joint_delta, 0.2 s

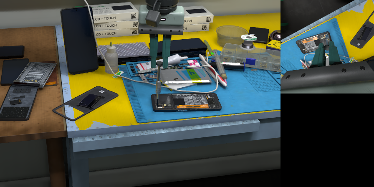R joints 13 68 16 53 -18 61 -74, 646 -104 133, 0 0 -100, -97 24 0, 15. Camera 412 -1023 584, 18 85 -49, 98 -20 1

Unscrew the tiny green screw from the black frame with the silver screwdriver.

R522506552505443503242493
